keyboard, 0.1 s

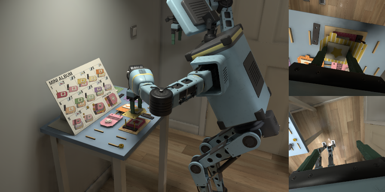R 222 527 1969, 0 100 0, 45 0 89, 110. L -42 728 1350, -1 100 -1, -53 -1 -85, 57. Base. Camera 813, 0 44 90, 100 0 0

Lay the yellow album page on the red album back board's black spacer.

L> d4 f1 w4 q1 x10
